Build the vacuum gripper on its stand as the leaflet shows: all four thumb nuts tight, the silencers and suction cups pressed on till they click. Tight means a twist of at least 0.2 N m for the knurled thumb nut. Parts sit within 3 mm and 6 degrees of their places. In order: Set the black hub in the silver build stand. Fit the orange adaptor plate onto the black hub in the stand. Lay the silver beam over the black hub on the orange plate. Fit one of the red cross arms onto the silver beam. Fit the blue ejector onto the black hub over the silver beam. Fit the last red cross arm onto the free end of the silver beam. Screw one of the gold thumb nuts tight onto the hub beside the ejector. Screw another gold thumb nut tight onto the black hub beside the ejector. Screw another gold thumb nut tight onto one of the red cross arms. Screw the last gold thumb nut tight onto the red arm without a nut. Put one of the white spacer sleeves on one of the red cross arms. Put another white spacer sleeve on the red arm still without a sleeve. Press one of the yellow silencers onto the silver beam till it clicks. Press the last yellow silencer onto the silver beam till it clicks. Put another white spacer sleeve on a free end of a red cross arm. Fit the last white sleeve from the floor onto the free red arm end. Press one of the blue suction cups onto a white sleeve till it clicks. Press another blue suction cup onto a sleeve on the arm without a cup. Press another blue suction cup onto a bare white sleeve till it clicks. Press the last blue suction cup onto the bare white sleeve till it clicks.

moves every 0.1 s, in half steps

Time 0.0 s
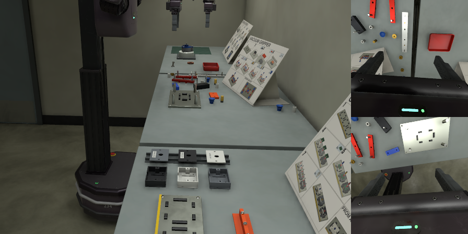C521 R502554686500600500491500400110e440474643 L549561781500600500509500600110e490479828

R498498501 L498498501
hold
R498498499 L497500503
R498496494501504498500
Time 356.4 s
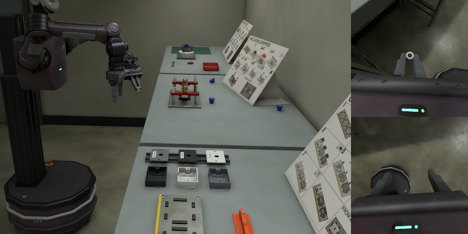C521 R439622625500600500487500401079e366545609 L450649751537571440415500447014e368582841

R498458500e505462503 L498460500e504460499
R498458500e505462503 L498458500e503460497
R498460500e505462503 L498460500e505462497
R498462498e505462503 L498462500e505462497
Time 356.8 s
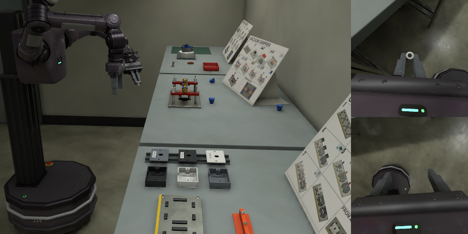C521 R439613625500600500487500401079e366537609 L449640751537571440415500447014e368573841

R498462498e505462503 L498462500e505462497
R498460500e505462503 L500460500e505462497
R498460500e505462503 L498460500e505462497
R498462500e505462503 L498460500e503460497
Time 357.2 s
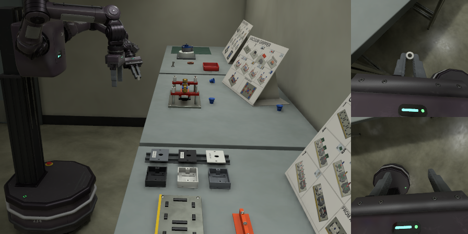C521 R439605625500600500487500401079e366528609 L450632751537571440415500447014e368565841

R498462500e505462503 L498460500e503460497
R498460500e505462503 L498460498e505462497
R498460500e505462503 L498462498e506462499
R498462500e505462503 L498462500e505460497
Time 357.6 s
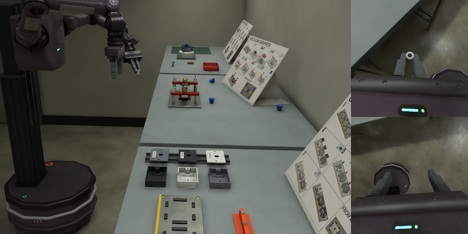C521 R439596625500600500487500401079e366520609 L450623751537571440415500447014e368556841

R496462499e504464501 L498462500e504462499
R496462499e506464501 L498462500e504462499
R498460500e507460503 L498458500e503460497
R498458500e507458505 L498456500e503458497
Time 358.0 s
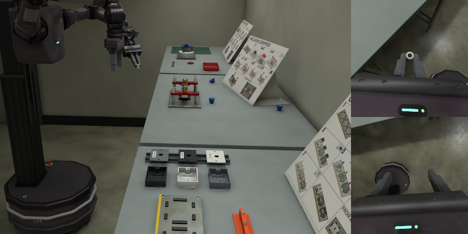C521 R439588625500600500487500401079e366511608 L450614751537571440415500447014e368548841

R498458500e505458505 L498458500e505458497
R498458500e505460503 L498460500e505458497
R496456501e505460503 L498456500e505458497
R496460501e505460503 L498458500e505460497
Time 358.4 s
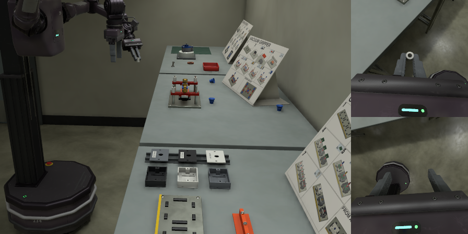C521 R439579625500600500487500401079e366502608 L450605751537571440415500447014e368538841

R498458498e505460505 L498458498e503460497
R498462498e507462503 L498462500e505462497
R498460500e507460503 L498460500e505460497
R498458500e507458503 L498456500e503456497
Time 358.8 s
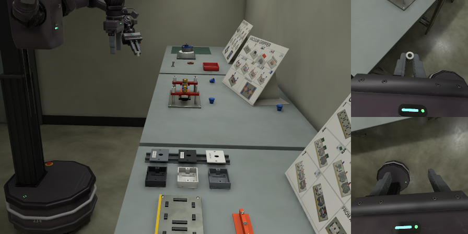C521 R439570625500600500487500401079e366493608 L450596751537571440415500447014e368530841

R498458500e507458503 L496458501e505456497
R496464501e507460503 L496464501e507458496
R496470501e507466503 L498472498e507462496
R498478500e507476503 L498478498e507472496
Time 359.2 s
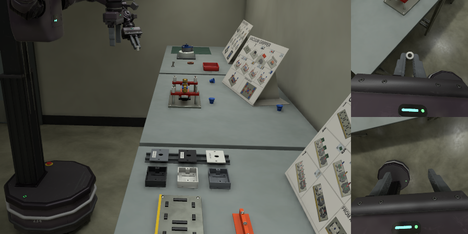C521 R439563625500600500487500401079e366485608 L449590751537571440415500447014e368521841

R498486500e507486503 L498484500e505484497
Re505492503 L498490500
hold
R498496498
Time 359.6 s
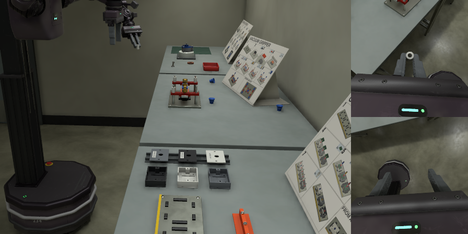C521 R439562625500600500487500401079e366483608 L450588751537571440415500447014e368518841

hold
hold
R496498501
B502499500
B506497500
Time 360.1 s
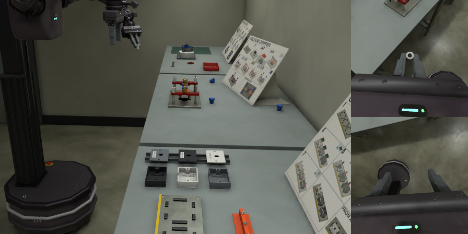C521 R439561625500600500487500401079e366483608 L450588751537571440415500447014e369518841

B512495500
B517493500
B522490500
B527488500
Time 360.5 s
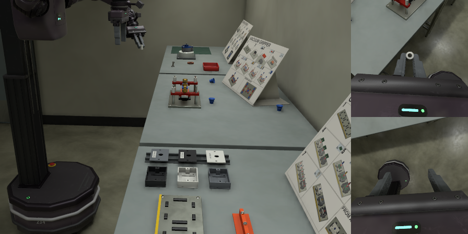C521 R446561622500600500487500401079e374483605 L457588748537571440415500447014e376518837

B532486500
B536484500
B540482500
B543481500
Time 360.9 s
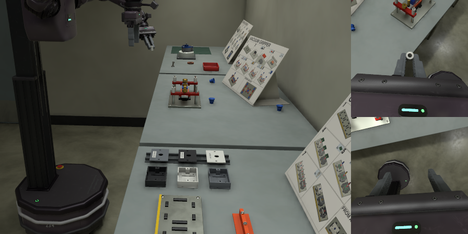C521 R461561615500600500487500401079e389483597 L472588740537571440415500447014e391518830

B545480500
B548479500
B550478500
B550477500
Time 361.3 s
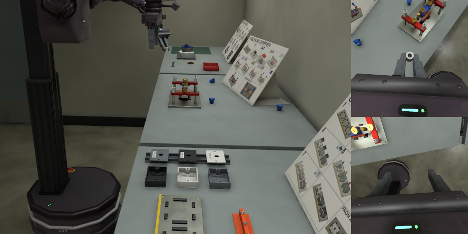C521 R482561604500600500487500401079e410483587 L493588730537571440415500447014e412518820

B550477500
B551477500
B551478500
B549479500
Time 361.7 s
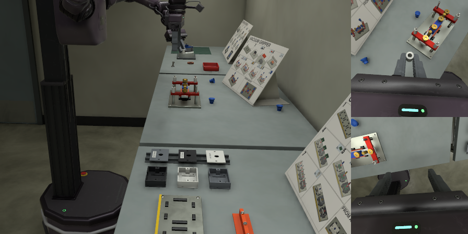C521 R505561593500600500487500401079e432483576 L515588719537571440415500447014e434518809

B547479500
B544480500
B542482500
B538483500
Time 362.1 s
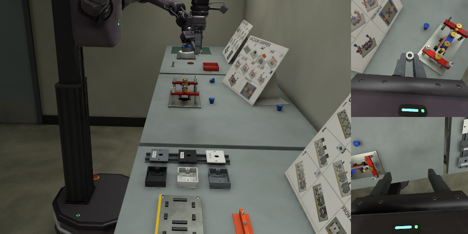C521 R524562584500600500487500401079e451483566 L535588709537571440415500447014e454518799

B534485500
B530487501
B525489500
B520490500
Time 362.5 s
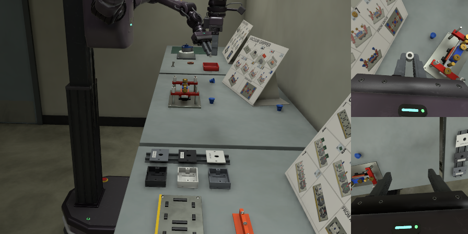C521 R538562577500600500487500401079e465483560 L549588703537571440415500447014e467518793

B515493500
B510496500
hold
hold
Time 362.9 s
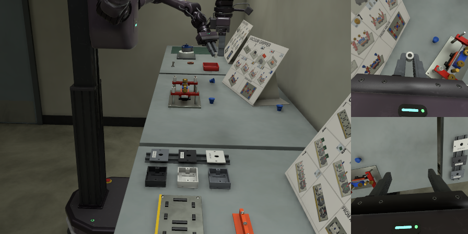C521 R543562575500600500487500401079e469483557 L553588700537571440415500447014e471518791

hold
hold
hold
hold
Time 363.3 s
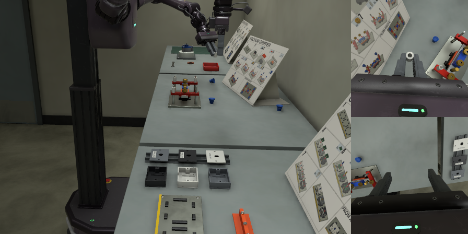C521 R542561575500600500487500401079e469483558 L553588701537571440415500447014e472518791

hold
hold
hold
hold
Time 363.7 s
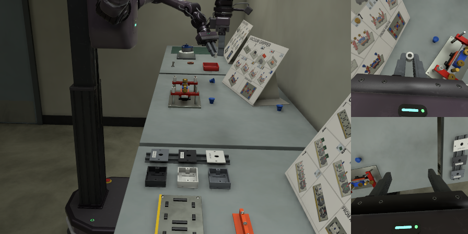C521 R542561575500600500487500401079e469483558 L553588701537571440415500447014e472518791

L490500480
L481504457
L470508435
L462508418
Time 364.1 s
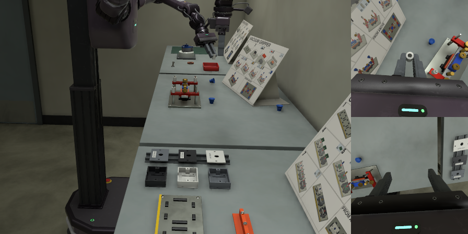C521 R542561575500600500487500401079e469483558 L549589692537571440415500447014e476518789

L458508409
L455510405e564490456
L455510405e570488444
L455510405
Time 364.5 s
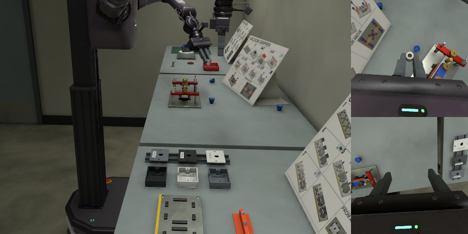C521 R542562575500600500487500401079e469483558 L540592671537571440415500447014e489516779

L455510405
L456510407
L456510407
L458514411e558504410
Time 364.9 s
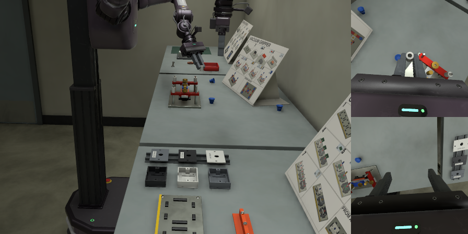C521 R542562575500600500487500401079e469483558 L531594650537571440415500447014e504517763

L466528429
L476540454
L485542479
L493536495
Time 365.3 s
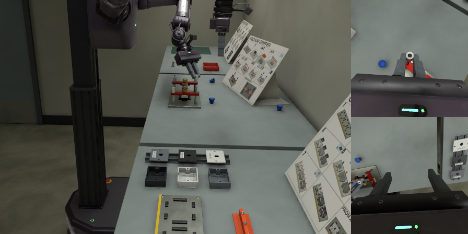C521 R542562575500600500487500401079e469483558 L526602638537571440415500447014e511522750

L496520501
hold
hold
hold
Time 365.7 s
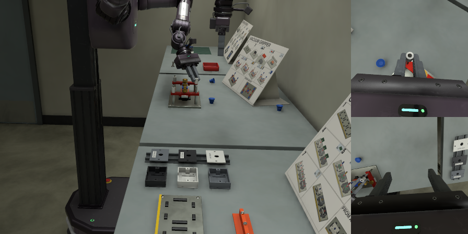C521 R542562575500600500487500401079e469483558 L525605638537571440415500447014e512523749

hold
hold
L497500505
hold
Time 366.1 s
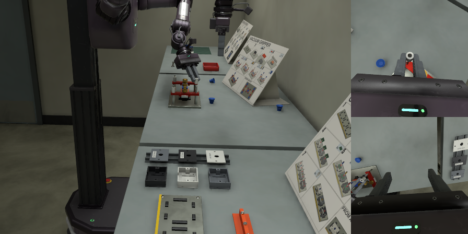C521 R542562575500600500487500401079e469483558 L525605638537571440415500447014e512524749

L497498505
hold
hold
L500508502
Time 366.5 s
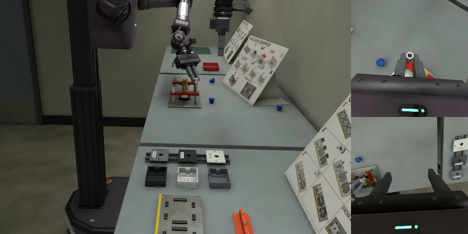C521 R542562575500600500487500401079e469483558 L525605638537571440415500447014e511523749

L503516503
L503516503
L500512502
L498510500
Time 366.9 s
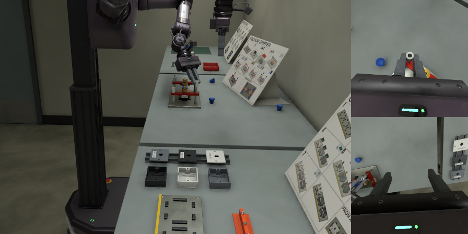C521 R542562575500600500487500401079e469483558 L526608638537571440415500447014e512526749

L498510502
hold
hold
hold
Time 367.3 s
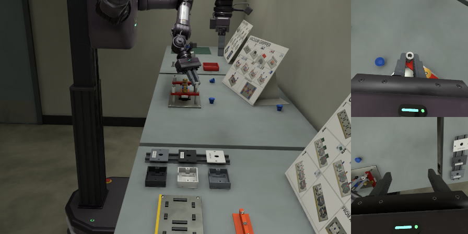C521 R542562575500600500487500401079e469483558 L526610638537571440415500447014e512526749

L498512502
L498526500
L498526500
L498520502
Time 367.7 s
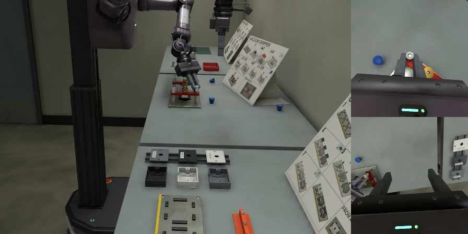C521 R542562575500600500487500401079e469483558 L526615638537571440415500447014e512529748

L498516502
L496512501500500500512
L496506501
hold
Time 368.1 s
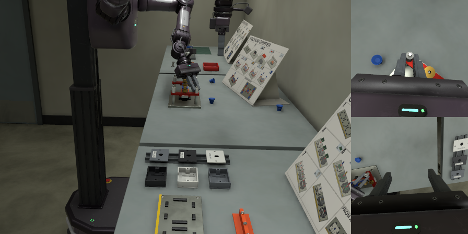C521 R542561575500600500487500401079e469483558 L526616638537571440415500447015e512531748

hold
hold
L498498502
hold
hold
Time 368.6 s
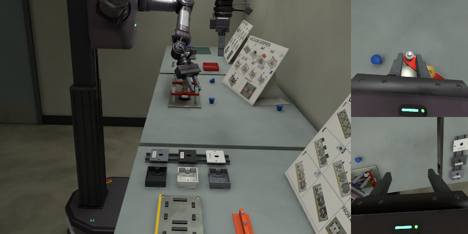C521 R542562575500600500487500401079e469483558 L526617638537571440415500447026e512531748

hold
hold
L498480502
L498460502500500500503e501472504
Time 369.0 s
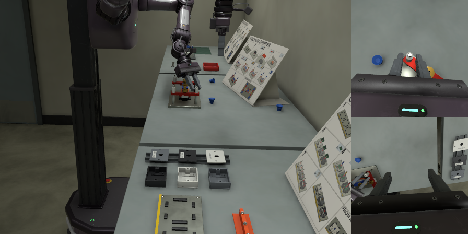C521 R542562575500600500487500401079e469483558 L526614638537571440415500447026e512530748

L503458505505500503500
L512464508514500509509
L530474518530498518500
L547486529547498529506
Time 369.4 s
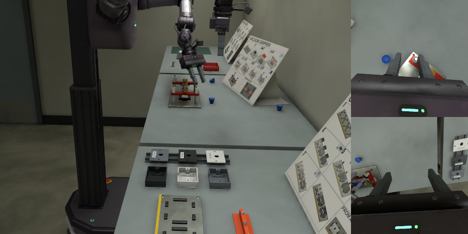C521 R542561575500600500487500401079e469483558 L531608641530583453415500447041e513521745

L554504533555496535500
L556518533555496535505
L549536530550496532500
L539546528543496528500
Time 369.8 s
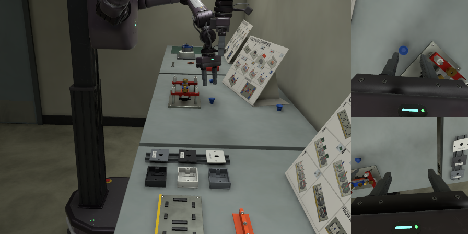C521 R542562575500600500487500401079e469483558 L543614648506599490417500444046e516515723

L521542520529498518500
L508532510514498507500
L501518506
L499504504500500500500
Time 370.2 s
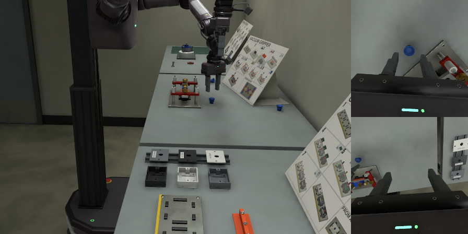C521 R542562575500600500487500401079e469483558 L545619649500600500418500443046e515519711

hold
hold
hold
hold
